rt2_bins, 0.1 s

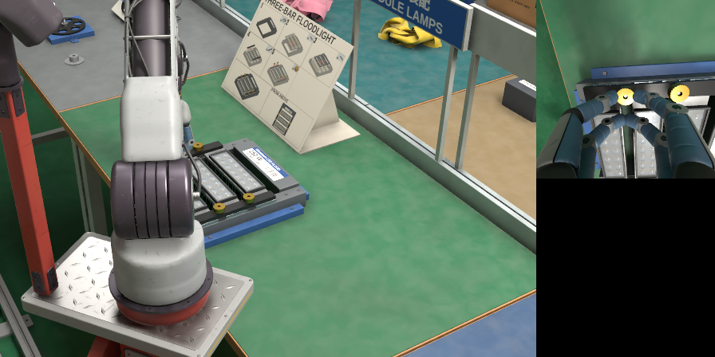R 759 273 75, 0 0 -100, 79 -61 0, 17, tips 19 -16 146, 18 17 146, -18 4 143, -18 -7 143. Base. Camera -666 -590 1128, 76 33 -56, 40 -92 0

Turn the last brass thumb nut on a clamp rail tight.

0 127 131 128 128 128 83 250 128 128 128 128 128 128 128 128 128 128 128 128 128 128 128
